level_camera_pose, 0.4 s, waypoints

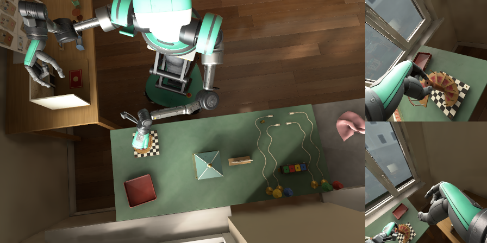R -470 706 286, 45 67 -59, -79 -1 -62, 28, tips 15 17 125, 15 76 125, 6 44 74, -10 40 66, -21 39 60. L -227 1096 90, -3 100 0, 35 1 94, 7, tips 15 -31 124, 16 -61 125, 7 -45 62, -10 -43 56, -22 -42 51. Base. Camera 2022, 0 98 18, 100 0 0
R382676321545567441421499438028t500500500i500500500m500500500r500500500l500500500 L443774273497600500535501594007t500500500i500500500m500500500r500500500l500500500 B500500500

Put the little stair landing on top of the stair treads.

R382676322545567441421499439027m500500499 L443777273498600500535501594000t500487496i502514495r500501500l501500500
